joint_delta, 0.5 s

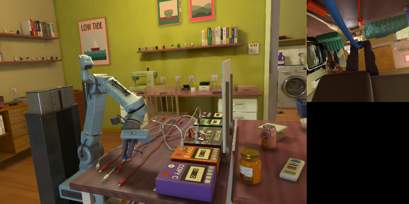R joints 9 14 -20 98 -60 58 -112, 476 -332 76, 7 -72 -70, 100 5 5, 11. Torso joints 174. Base. Camera 853 -972 392, -37 91 -19, 93 36 -7

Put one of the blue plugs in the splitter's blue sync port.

R458474555390628755407489
